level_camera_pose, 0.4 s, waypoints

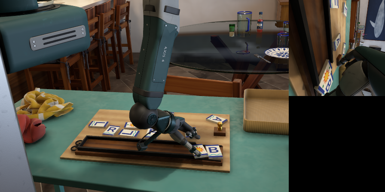R 124 534 861, 71 70 -11, 15 0 99, 56, tips 15 -2 125, 15 95 126, 6 44 74. Base. Camera 590, -3 39 92, 100 7 0
R531634465571570489515500599056t500500500i500500500m500500500 B500500500

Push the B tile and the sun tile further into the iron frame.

R531638465571570489515500599056
